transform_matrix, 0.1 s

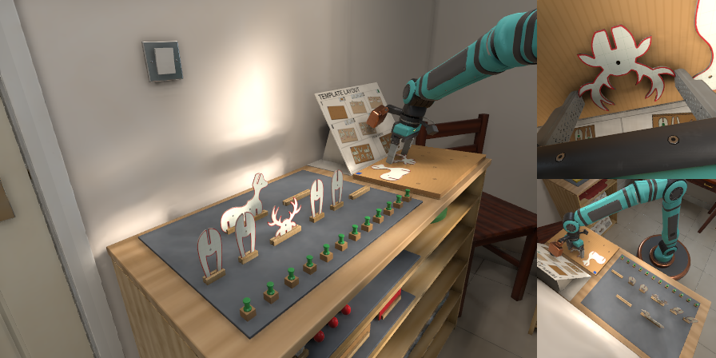R 768 -313 35, 24 6 -97, -27 96 0, 104. Base. Camera 47 574 377, 83 -43 -35, -48 -88 -6
matrix: -0.934 -0.266 0.237 0.768 -0.258 0.964 0.064 -0.313 -0.245 -0.001 -0.969 0.035; gripper: 0.104
base: 0.000 0.000 0.000

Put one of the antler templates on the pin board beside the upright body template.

matrix: -0.934 -0.266 0.237 0.767 -0.258 0.964 0.064 -0.311 -0.245 -0.001 -0.969 0.032; gripper: 0.099
